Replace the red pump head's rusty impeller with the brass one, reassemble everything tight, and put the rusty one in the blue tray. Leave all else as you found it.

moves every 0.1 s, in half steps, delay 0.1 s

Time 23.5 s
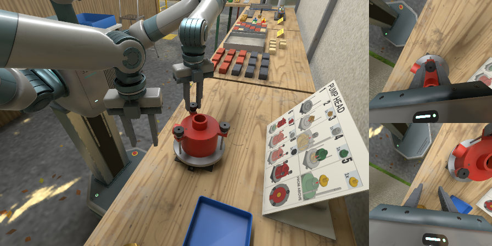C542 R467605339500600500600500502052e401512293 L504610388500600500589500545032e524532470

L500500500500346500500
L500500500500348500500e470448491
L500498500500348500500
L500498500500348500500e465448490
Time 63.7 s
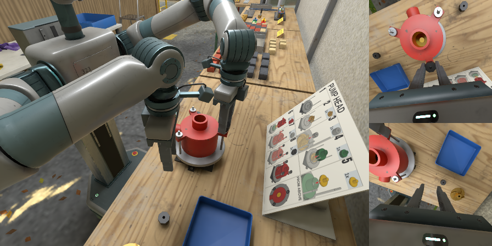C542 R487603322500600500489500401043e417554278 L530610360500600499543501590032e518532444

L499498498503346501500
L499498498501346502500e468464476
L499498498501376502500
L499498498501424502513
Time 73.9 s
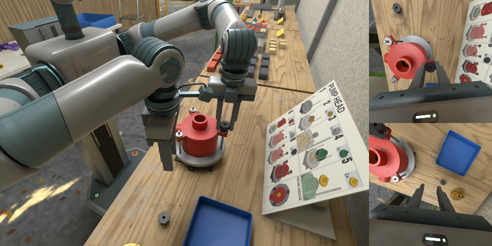C542 R487603322500600500489500401043e417554278 L530610360500600500600500494032e522540445

L498498497500356500500e482470488
L498498497500354500500
L498498497500354500500e479468485
L499496498500354500500
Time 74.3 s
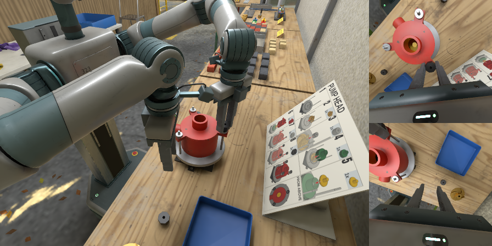C542 R487603322500600500489500401043e417554278 L530610360500600500572500570032e519535444

L499492498500354500500e475464483
L499490498500354500500e473464484
L499488498500354500500e472464482
L499488498500354500500e471466481
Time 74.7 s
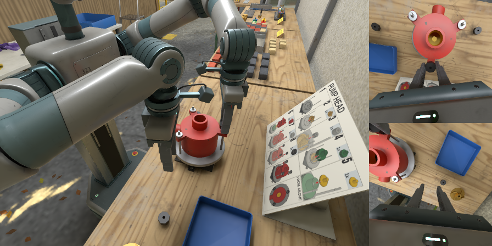C542 R487603322500600500489500401043e417554278 L529610360500600500496500600032e516529443

L500488500500354500500e470466479
L500488500500362500500e470466479
L500488500500400500500
hold
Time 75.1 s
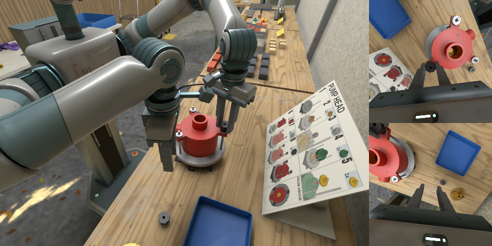C542 R487603322500600500489500401043e417554278 L530610359500600500425500566032e511522441

hold
hold
hold
hold
L498488501
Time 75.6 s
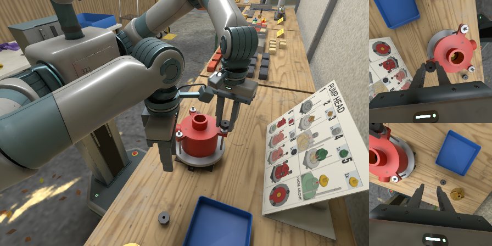C542 R487603322500600500489500401043e417554278 L530609359500600500416500554032e509520440

L498478504e507508503
R500496512 L497470514e514508517
R501492521 L498472530e516504532
R504488543 L499486560
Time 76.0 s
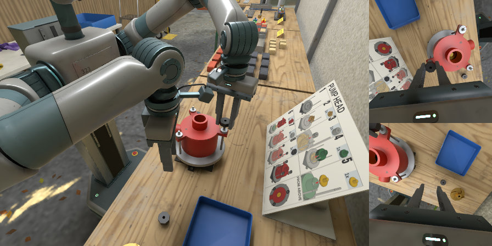C542 R487603322500600500489500401043e417554278 L529605360500600500416500554032e509520441

R508482564 L497502588
R511480591 L498524615
R515480612e564474544 L496542634e524492611
R516488621e571476551 L495556644
